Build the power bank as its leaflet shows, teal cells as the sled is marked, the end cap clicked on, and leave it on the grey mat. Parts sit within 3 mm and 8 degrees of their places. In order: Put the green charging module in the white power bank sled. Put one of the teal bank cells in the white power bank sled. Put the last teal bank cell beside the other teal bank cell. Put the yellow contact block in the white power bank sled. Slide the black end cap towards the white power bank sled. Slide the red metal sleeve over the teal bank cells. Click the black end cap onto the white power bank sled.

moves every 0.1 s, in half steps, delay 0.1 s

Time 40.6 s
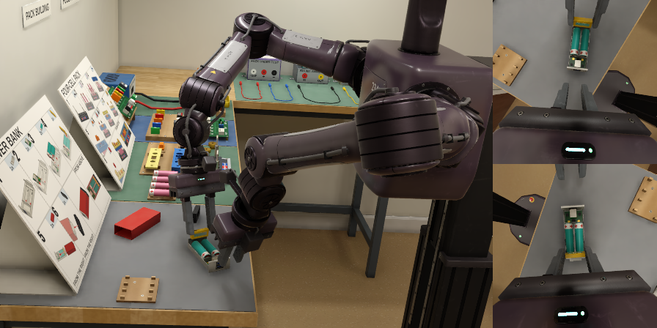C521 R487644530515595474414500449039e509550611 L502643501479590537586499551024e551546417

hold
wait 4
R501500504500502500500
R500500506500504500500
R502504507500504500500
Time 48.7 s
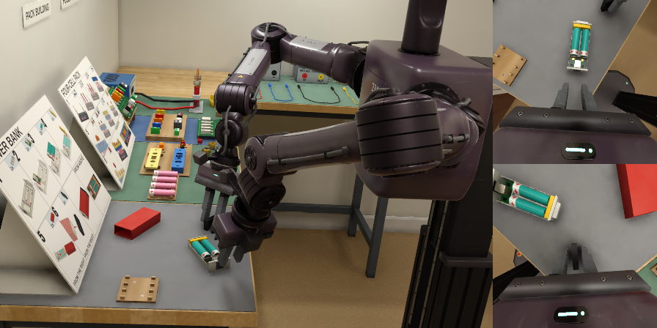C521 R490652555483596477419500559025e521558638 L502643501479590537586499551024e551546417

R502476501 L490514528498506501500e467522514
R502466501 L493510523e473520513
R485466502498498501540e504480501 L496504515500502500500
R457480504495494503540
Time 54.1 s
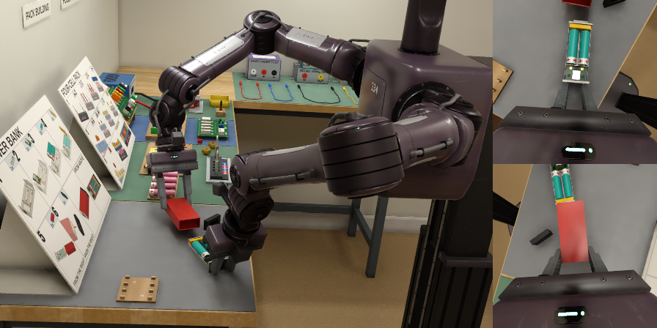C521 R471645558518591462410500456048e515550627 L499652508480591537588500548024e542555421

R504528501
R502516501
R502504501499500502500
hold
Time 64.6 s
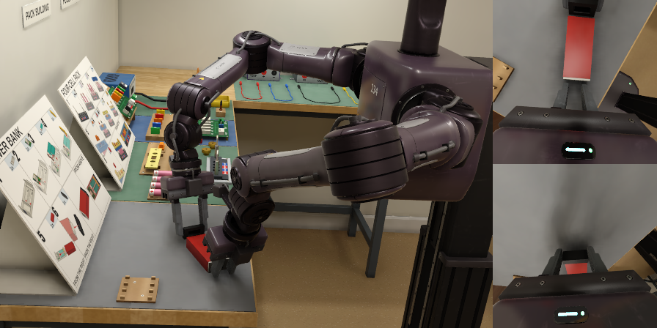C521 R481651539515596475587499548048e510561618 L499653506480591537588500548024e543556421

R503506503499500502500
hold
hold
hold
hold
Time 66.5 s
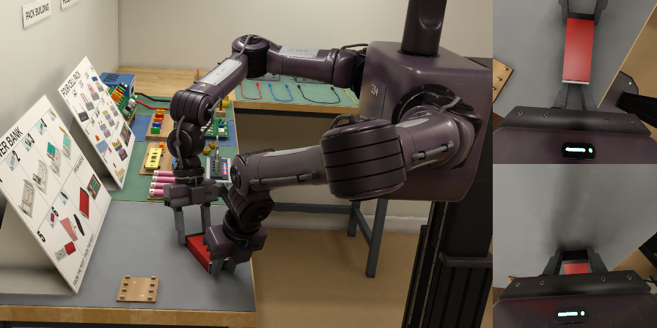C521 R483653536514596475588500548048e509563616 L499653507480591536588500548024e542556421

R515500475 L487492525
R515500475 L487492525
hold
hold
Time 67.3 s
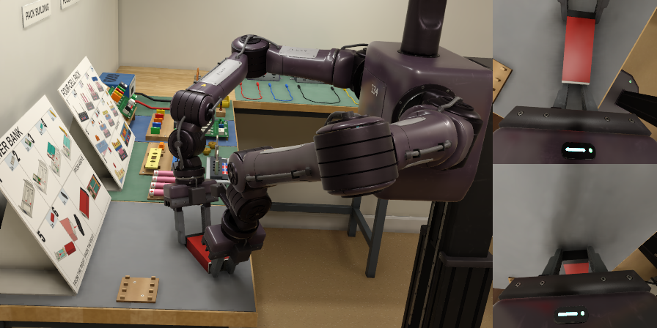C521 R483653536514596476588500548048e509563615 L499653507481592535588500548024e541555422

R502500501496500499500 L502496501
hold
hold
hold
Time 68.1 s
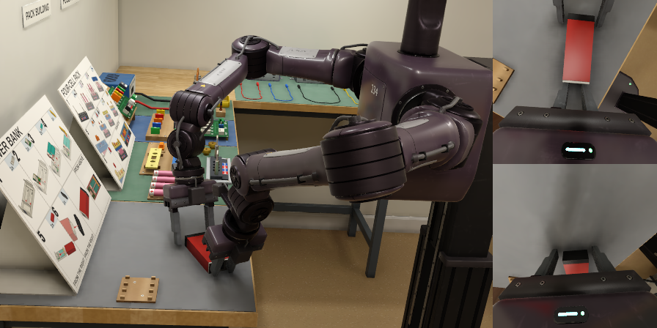C521 R483653536514595474588500548066e509564616 L499652507480591537588500548024e543556421

R501480502 L505496495
R503472505500498500504 L503494497500500500540
R500458521502490501500 L503490497500498500540
R497440539504482501500 L506482493498496499540
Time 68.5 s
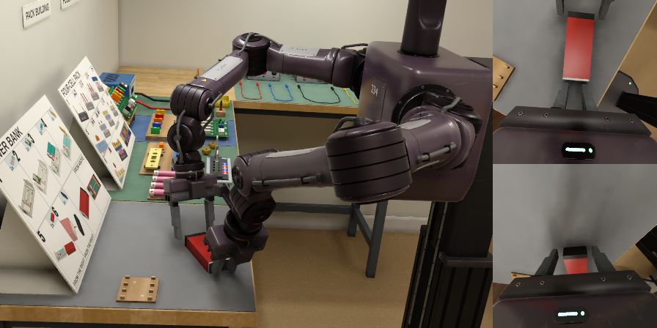C521 R483649537514595474587500549066e509562617 L500652506480591537588500548024e544556420

R495420553503476503500e513442520 L518456480496490499540e523476486
R498412560503474503500e519420520 L529428465493482496540
R501430548501480502500e518432511 L534410454491476495531
R503460528502488501500e510462501 L535410450491474493500
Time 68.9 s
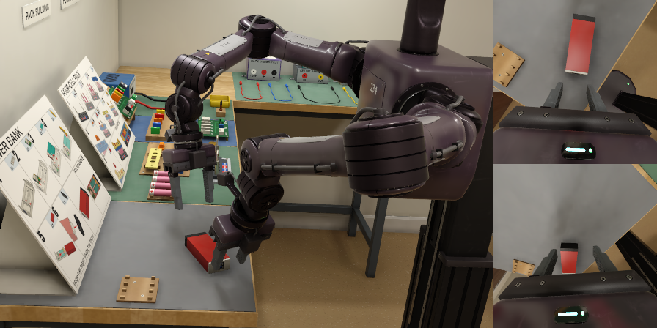C521 R482633547516596479578500562070e512549622 L503643501478592533584500555054e550551416

R499484512e502484494 L525432461493480494500
L514462479497490497500
L504484493498496499500
L502496499
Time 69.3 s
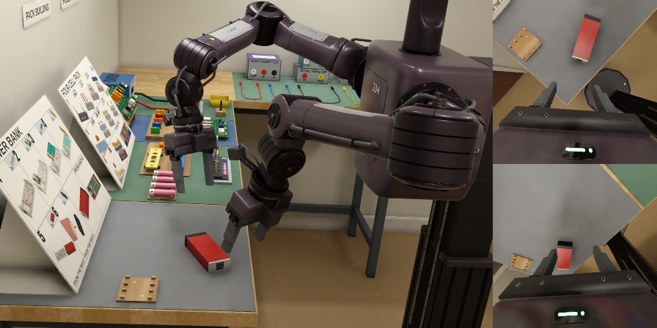C521 R481628551517597480575500566070e514544622 L508628493477594526575500566070e560547412

hold
R506498502
hold
hold
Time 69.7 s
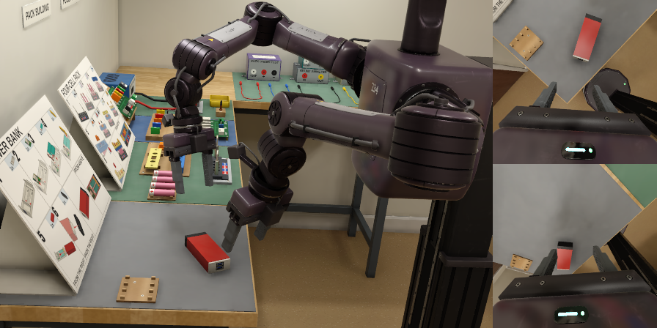C521 R481628551517597480575500566070e514544623 L508628493477594525575500566070e560547412

L501498502
hold
R501500502500498500500
hold
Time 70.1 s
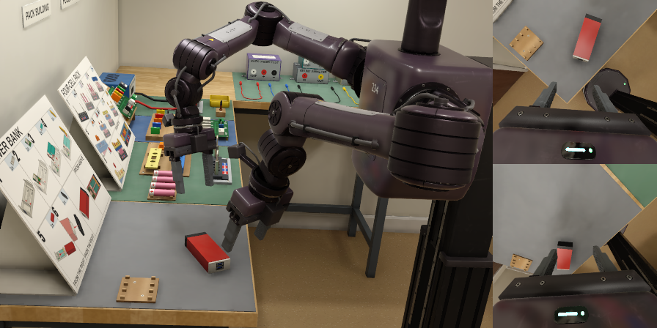C521 R481628551517597480575500566070e514544623 L508628493477594525575500566070e560547412

hold
hold
hold
hold
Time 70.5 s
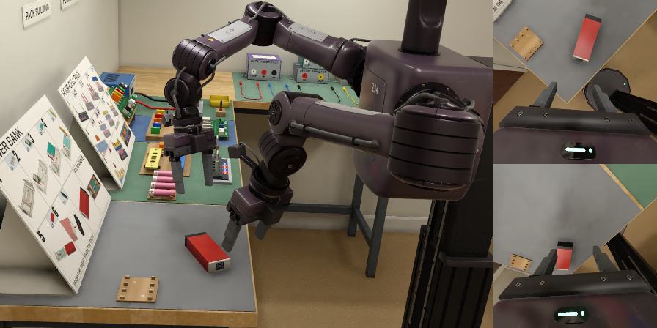C521 R481628551518597481574500567070e514544622 L508628493477594525575500566070e560547412

hold
hold
hold
hold
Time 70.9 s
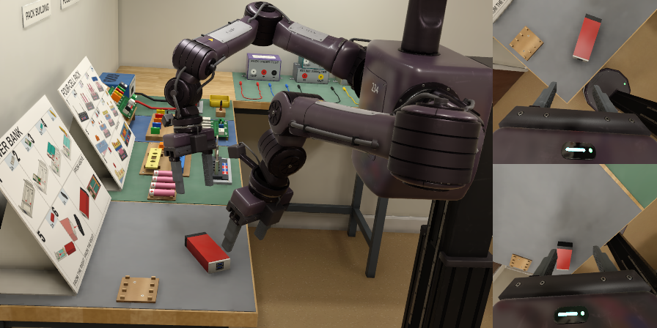C521 R481628551518597481574500567070e514544622 L508628493477594525575500566070e560547412

done
